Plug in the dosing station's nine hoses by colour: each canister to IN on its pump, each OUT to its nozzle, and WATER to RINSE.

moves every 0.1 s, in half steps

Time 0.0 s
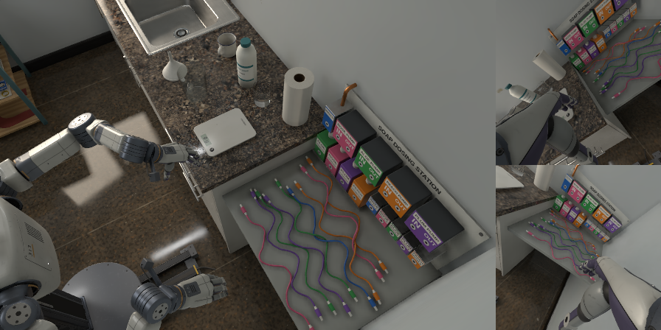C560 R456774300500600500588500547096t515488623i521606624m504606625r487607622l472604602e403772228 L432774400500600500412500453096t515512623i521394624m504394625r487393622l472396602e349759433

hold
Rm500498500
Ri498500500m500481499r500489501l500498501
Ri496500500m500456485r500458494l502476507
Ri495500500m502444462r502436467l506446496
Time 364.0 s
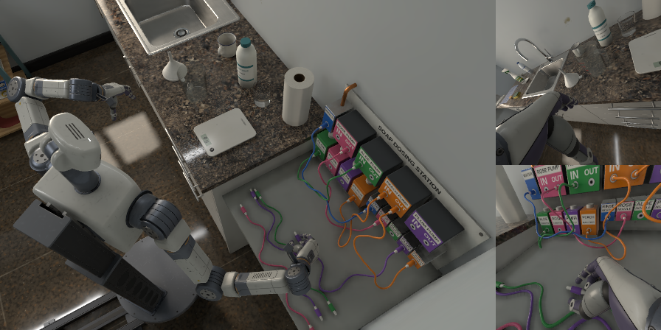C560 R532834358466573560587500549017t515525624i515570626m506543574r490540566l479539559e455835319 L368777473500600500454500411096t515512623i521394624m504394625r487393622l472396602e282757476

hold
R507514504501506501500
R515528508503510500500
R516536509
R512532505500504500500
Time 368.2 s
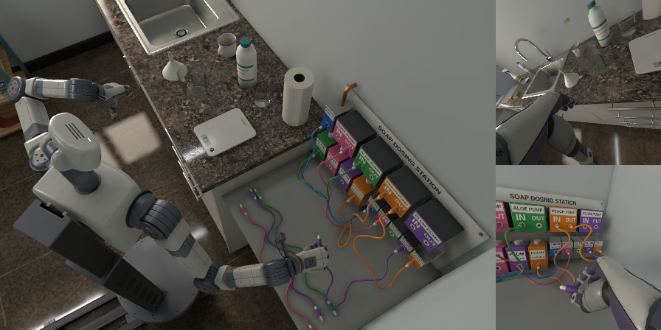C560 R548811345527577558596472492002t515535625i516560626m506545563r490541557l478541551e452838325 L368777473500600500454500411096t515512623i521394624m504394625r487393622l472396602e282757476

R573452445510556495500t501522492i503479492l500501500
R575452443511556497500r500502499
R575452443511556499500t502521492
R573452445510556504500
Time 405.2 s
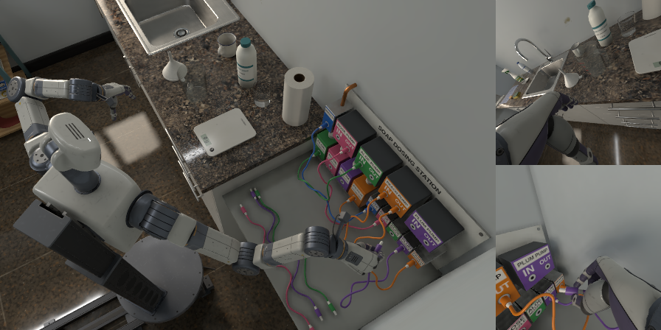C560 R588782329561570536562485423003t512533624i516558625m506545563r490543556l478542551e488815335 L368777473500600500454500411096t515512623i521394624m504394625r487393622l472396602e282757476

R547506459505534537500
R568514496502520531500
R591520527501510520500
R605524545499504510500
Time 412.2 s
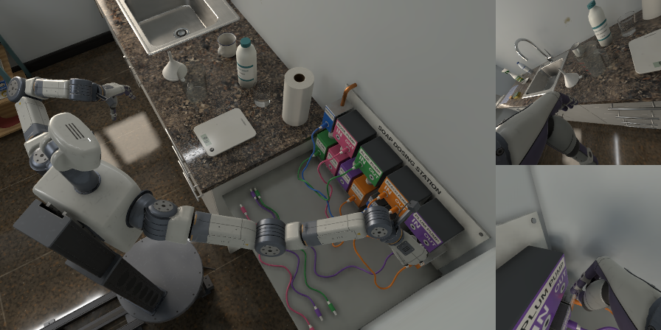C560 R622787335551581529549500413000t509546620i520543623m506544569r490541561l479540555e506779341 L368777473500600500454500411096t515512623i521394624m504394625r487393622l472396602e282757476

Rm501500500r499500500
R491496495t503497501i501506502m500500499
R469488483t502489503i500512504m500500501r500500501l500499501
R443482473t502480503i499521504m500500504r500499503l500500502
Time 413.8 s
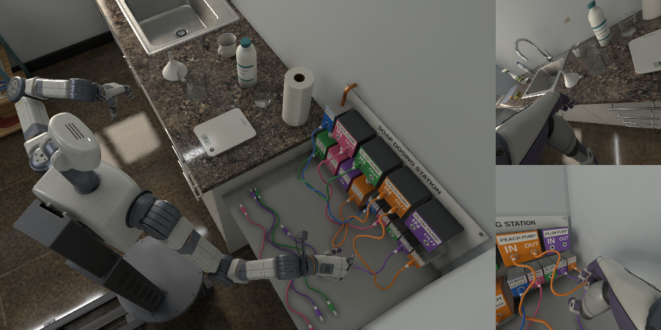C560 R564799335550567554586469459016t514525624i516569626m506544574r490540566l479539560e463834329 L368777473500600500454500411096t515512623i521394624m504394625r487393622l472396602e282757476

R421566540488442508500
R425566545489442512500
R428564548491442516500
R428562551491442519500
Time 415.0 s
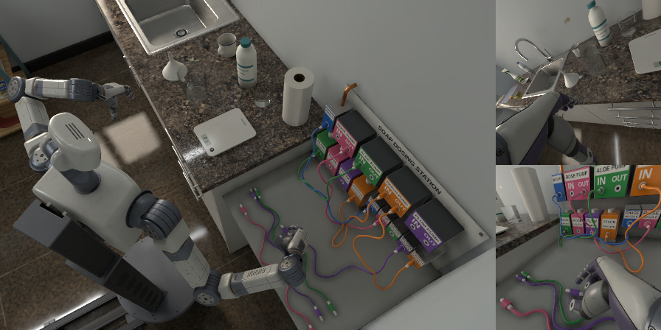C560 R521829364458574553577499563016t514525624i515569626m506544574r490540566l479539560e453834315 L368777473500600500454500411096t515512623i521394624m504394625r487393622l472396602e282757476

R504538514502494504500
hold
R500502500
hold
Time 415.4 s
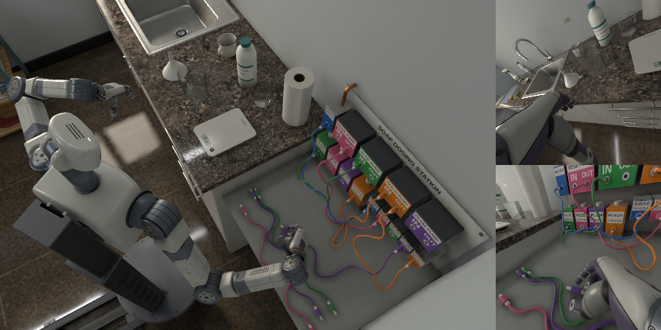C560 R522834366455572552575500566016t514525624i515569626m506544574r490540566l479539560e453834316 L368777473500600500454500411096t515512623i521394624m504394625r487393622l472396602e282757476

R500500500
hold
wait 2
R506514505500504500500
R513528509500508500500e492510517
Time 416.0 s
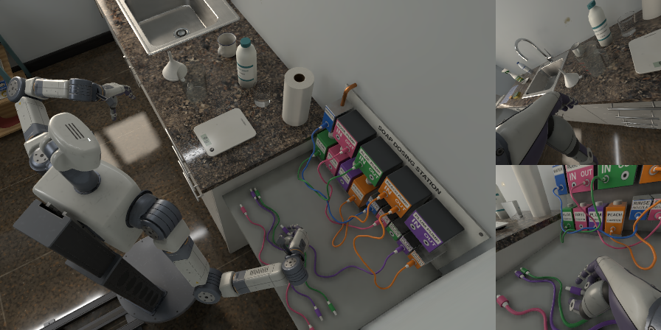C560 R522835366455573552576500565016t514525624i515569626m506544574r490540566l479539560e452835317 L368777473500600500454500411096t515512623i521394624m504394625r487393622l472396602e282757476

R515534511
R510530509
R504522504
R501514501500502500500
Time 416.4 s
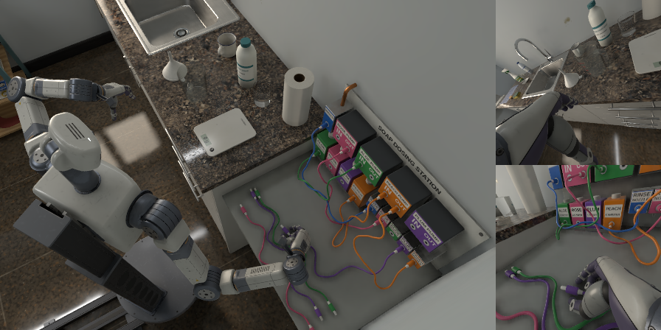C560 R524841368457572554578500563016t514525624i515569626m506544574r490540566l479539560e452836319 L368777473500600500454500411096t515512623i521394624m504394625r487393622l472396602e282757476

R500506500
hold
hold
Rt500501501
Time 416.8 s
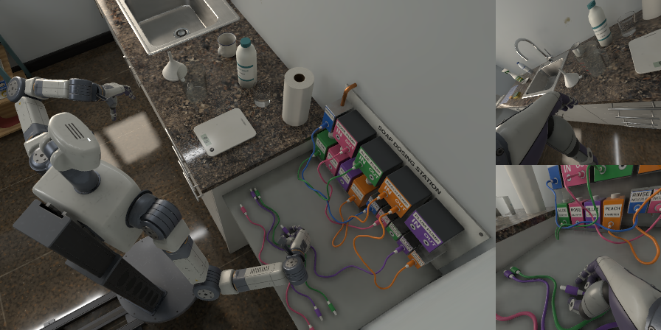C560 R524841368457572554578500562016t515525624i515568626m506544574r490540566l479539560e451836319 L368777473500600500454500411096t515512623i521394624m504394625r487393622l472396602e282757476

hold
Rl500501500
hold
Rt499500500l500501499
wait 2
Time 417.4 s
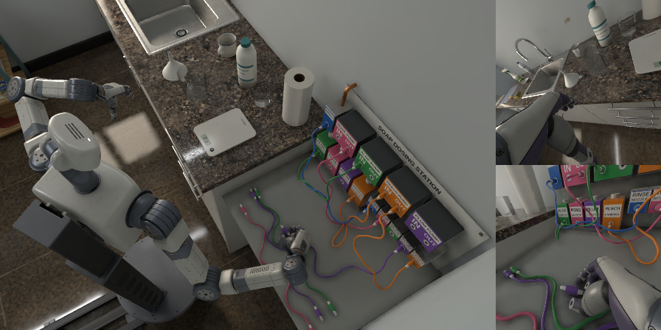C560 R524841368457572554578500562015t516526625i515569626m506544574r490540566l479540559e451836319 L368777473500600500454500411096t515512623i521394624m504394625r487393622l472396602e282757476

R499506499t499506500i500494500l500499500
hold
Rt499507500i500494500
Rt499507499i501493499
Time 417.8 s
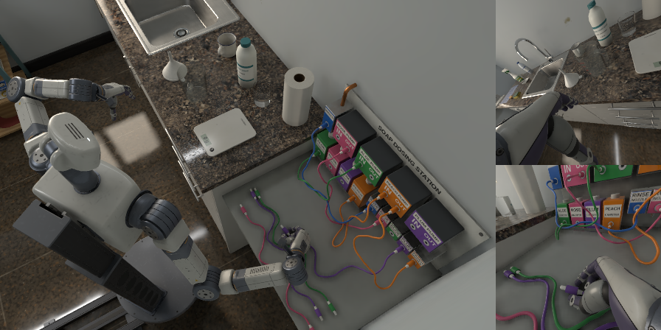C560 R524841368457572554578500562009t516530625i515565626m506544574r490540566l479539559e451836319 L367777473500600500454500411096t515512623i521394624m504394625r487393622l472396602e282757476

Rt499506499i501493499
Rt498506499i500493499
Rt498503499i500498499
Rt499508498i501493498m500500499r500500498l500500499
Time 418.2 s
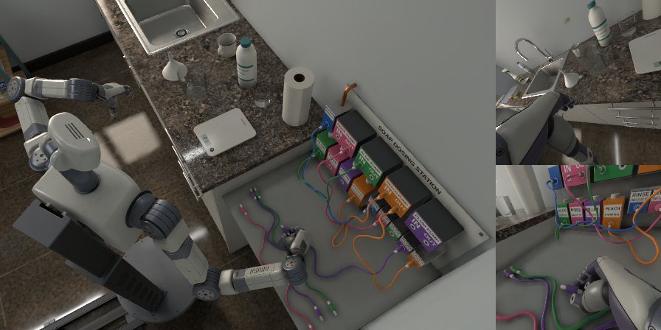C560 R524842368457572554578500562004t517533625i516561626m506544574r490540566l479539559e451836319 L367777473500600500454500411096t515512623i521394624m504394625r487393622l472396602e282757476

Rt499511497i501490497m500500497r500500497l501500497
hold
R499498499m500500497r500500497l501501497
R497490500m500500497r500500497
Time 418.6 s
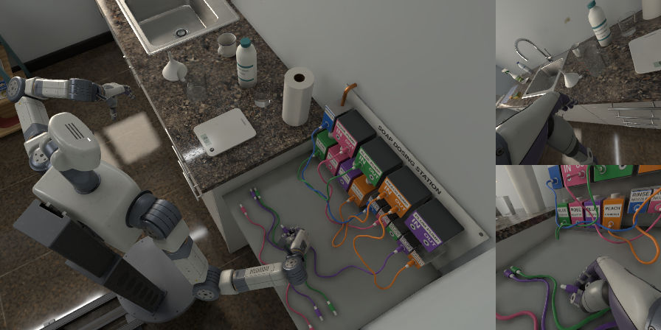C560 R524841367457572554578500562003t516534625i516560626m506544571r490540563l479540556e451836319 L368777473500600500454500411096t515512623i521394624m504394625r487393622l472396602e282757476

R489484503m500500497l500500498
R479482508t500507498i501493498m500500497r500500497l500500498
R471488512t500506499i501495499m500500497r500501498
R468496515t500506498l500501499
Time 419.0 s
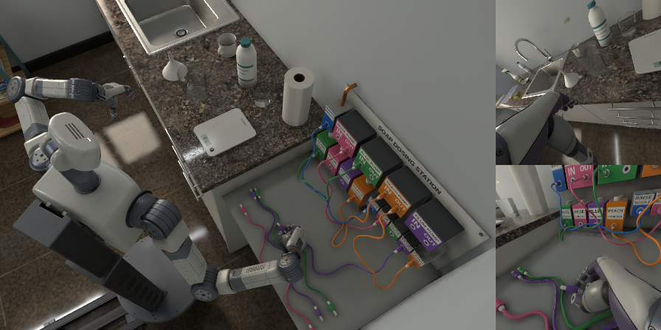C560 R520838369457573554578500562003t515534625i516561626m507544567r490540560l479540554e449837319 L368777473500600500454500411096t515512623i521394624m504394625r487393622l472396602e282757476

R467500516m500500499r500502500l500501500
R468500515i501494498m500500501l500500501
R477504511
R486510506
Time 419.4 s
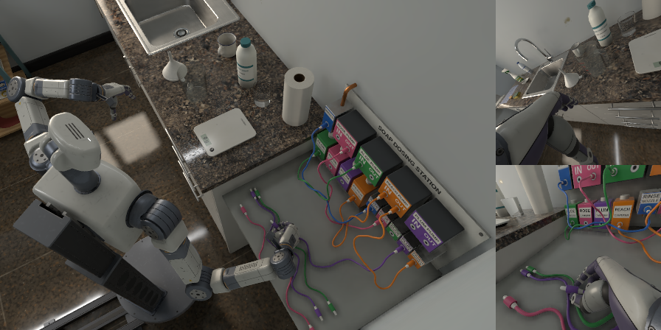C560 R514839372457572554578500562003t515534624i516561626m507544567r490542560l478540554e444839320 L368777473500600500454500411096t515512623i521394624m504394625r487393622l472396602e282757476

R495510503
R497508500
hold
hold
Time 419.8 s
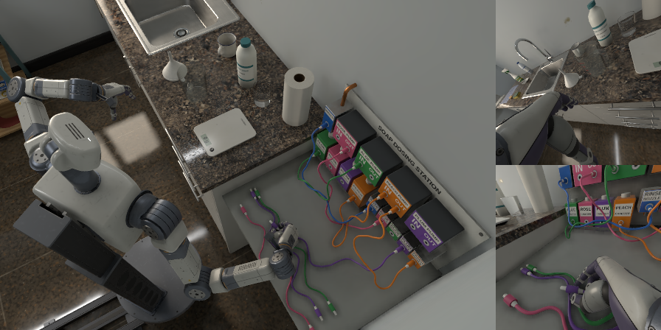C560 R514840372457572554578500562003t515534624i516561626m507544568r490542560l478540555e443839320 L368777473500600500454500411096t515512623i521394624m504394625r487393622l472396602e282757476

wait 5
Rt500503499i500497499
Rt500499500i500499500
Rt500498500i500502500
Rt500496500i500504500
Rt500496500i500504500
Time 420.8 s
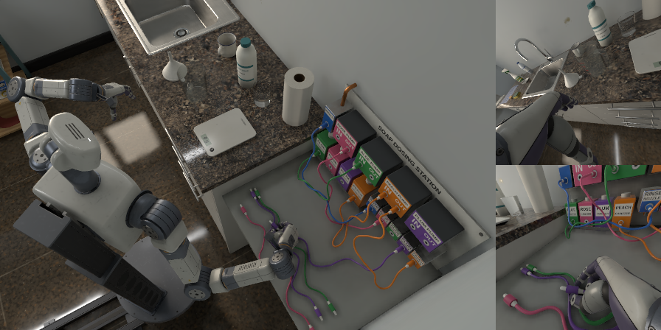C560 R514840372457572554578500562006t515532625i516562626m507544568r490542560l478540555e443839320 L368777473500600500454500411096t515512623i521394624m504394625r487393622l472396602e282757476

hold
Rm500500502r500500502l500500502
Ri499500500r500500503l500500503
Rm500501503
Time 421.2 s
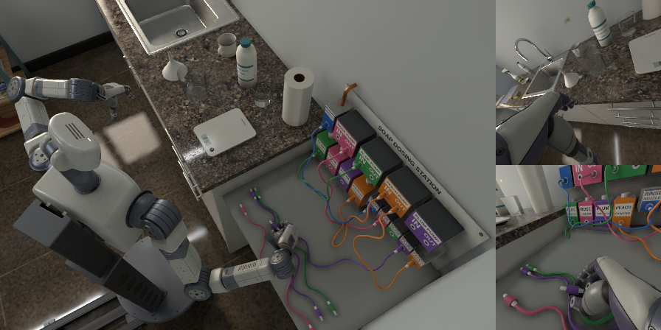C560 R514840372457572554578500562011t515529624i515565626m507544569r490542562l478540557e443839320 L368777473500600500454500411096t515512623i521394624m504394625r487393622l472396602e282757476

Rm500500502r500500502
R500502500m500500502r500500502l500500502
R499502501m499500502
Rm499500502
R499502501r500499501l501499501
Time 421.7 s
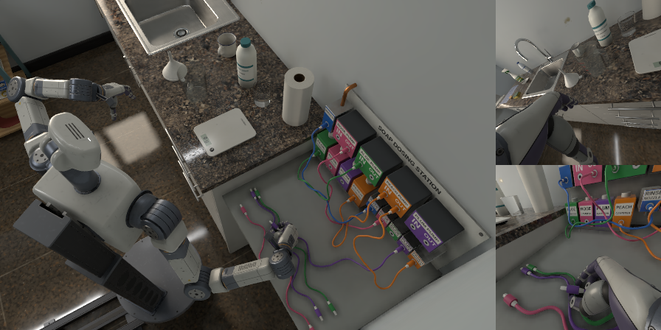C560 R514841372457572554578500562011t515529624i515565626m506544572r490542564l478540559e442839320 L368777473500600500454500411096t515512623i521394624m504394625r487393622l472396602e282757476

R499502501m500500502
Rr500499501
Rm500500501r500499501
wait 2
R501500501500490500500t500505500i501493500
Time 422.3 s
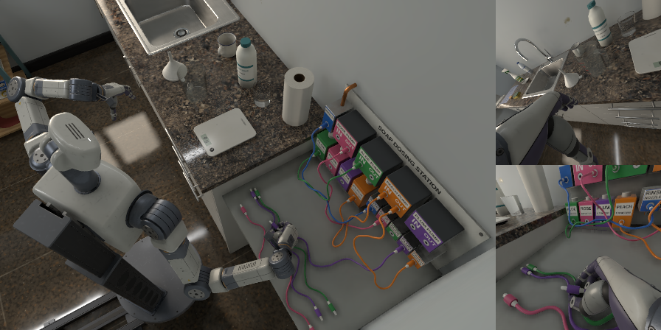C560 R513841373457572554578500562011t515529624i515565626m506544574r490540566l479539560e442839320 L368777473500600500454500411096t515512623i521394624m504394625r487393622l472396602e282757476

R503500503500482500500
R504498501500478500500t500505500i501492500
R504498501500480500500t500506499i501492499
R501498501500486500500i501492498
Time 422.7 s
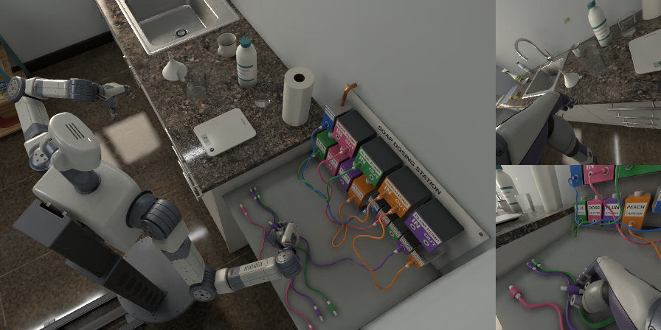C560 R514841373450572548569500572005t515532625i516559627m506544574r490540566l479539560e448837319 L368777473500600500454500411096t515512623i521394624m504394625r487393622l472396602e282757476

Rt501514496i502485495m500499498r500501498l500500498
Rt502522493i504478491m500500497r500500497
Rt502523492i504477491l501500497
Rm500500497r500500497
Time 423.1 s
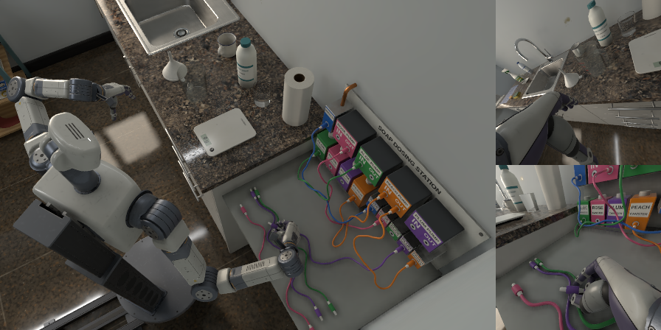C560 R514840373449572546567500574002t515533625i520557626m506544571r490540564l479539558e449837319 L368777473500600500454500411096t515512623i521394624m504394625r487393622l472396602e282757476

Rm500500497r500500497l501501497
Rt503523492i502477490m500500497
Rm500500497r500500497l500500498
R500492500m500500497l500500498
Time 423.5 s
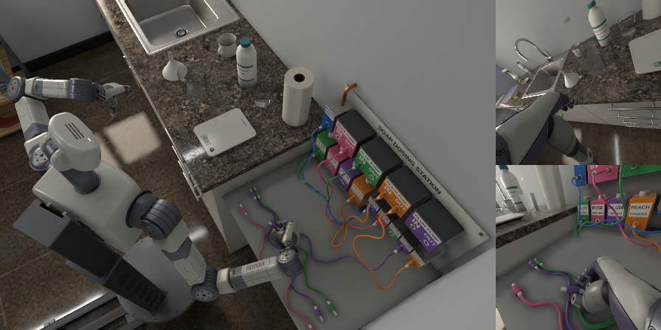C560 R514840373449572546567500574002t514533625i516557626m506544568r491540561l479540555e449837319 L368777473500600500454500411096t515512623i521394624m504394625r487393622l472396602e282757476

R500480500m500500497r500500497l500500498
R501466499
R500460500m500500497r499501498l500501498e515490486
R500470500e511490485
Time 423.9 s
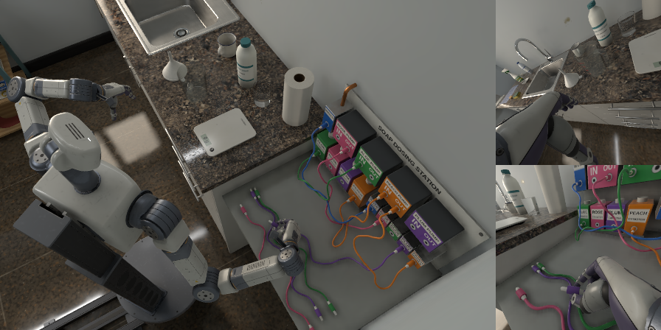C560 R514835373449572547567500574003t514533625i516557626m506544565r490540558l479540552e451835318 L368777473500600500454500411096t515512623i521394624m504394625r487393622l472396602e282757476

hold
Rm500501499r500501499l500501499
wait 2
Rr500502499
R507488493
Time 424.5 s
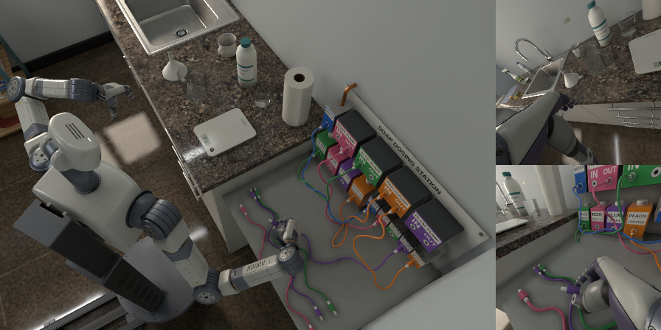C560 R514833373449572547567500574003t514533625i516557626m506545563r490542556l478541551e452835316 L368777473500600500454500411096t515512623i521394624m504394625r487393622l472396602e282757476

R521470479e525476472
R547454456e546456455
R571450432e563442454
R587450417e569426449
